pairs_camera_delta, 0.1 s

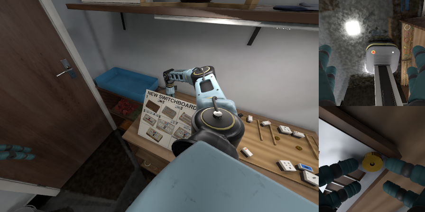R 86 -56 867, 8 69 72, -10 -71 69, 31, tips 18 -23 109, 19 24 109, -19 23 109, -19 -23 109. L -466 192 307, 0 70 72, 58 -58 57, 112, tips 19 66 131, 19 -66 131, -19 -66 131, -19 66 131. Base. Head -54 46. Camera 626, 0 -70 -72

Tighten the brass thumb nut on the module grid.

R: position x=+0 y=-3 z=+3 rotation rx=+0.4 ry=-8.3 rz=-8.6 grip=+1 thumb thumb_x=+0 thumb_y=-1 thumb_z=+0 index index_x=+0 index_y=+1 index_z=+0 middle middle_x=+0 middle_y=+0 middle_z=+0 ring ring_x=+0 ring_y=+1 ring_z=+0 | L: position x=+0 y=+0 z=+0 | head pan=+0.2 tilt=+0.0
